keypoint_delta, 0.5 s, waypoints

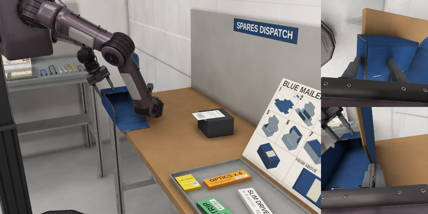R -112 544 1555, -34 23 91, 94 4 34, 3. L -288 520 1699, 37 92 15, 85 -40 34, 59. Base. Camera 1447, -1 34 94, 100 3 0

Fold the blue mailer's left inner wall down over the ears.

R503502502504500501496500498 L502501505505499496497502495 B500500499
